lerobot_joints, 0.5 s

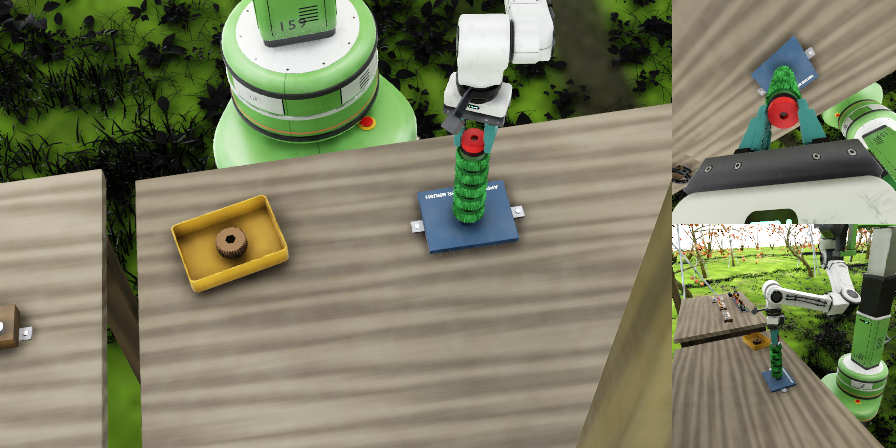R joints -70 64 74 91 -64 -105 -164, 783 203 233, 0 0 -100, -50 -87 0, 39. Torso joints 539. Base. Camera 1765 -123 1522, -56 5 -83, 18 98 -6
{"j1.pos": -70.5, "j2.pos": 64.2, "j3.pos": 73.7, "j4.pos": 91.2, "j5.pos": -63.5, "j6.pos": -105.3, "j7.pos": -163.5, "grip.pos": 41, "t1.pos": 539.2, "forward.pos": 0.0, "left.pos": 0.0, "turn_left.pos": 0.0}

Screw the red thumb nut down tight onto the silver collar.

{"j1.pos": -71.0, "j2.pos": 67.2, "j3.pos": 77.1, "j4.pos": 90.9, "j5.pos": -66.7, "j6.pos": -102.3, "j7.pos": -135.8, "grip.pos": 30, "t1.pos": 538.8, "forward.pos": -0.1, "left.pos": 0.0, "turn_left.pos": 0.0}
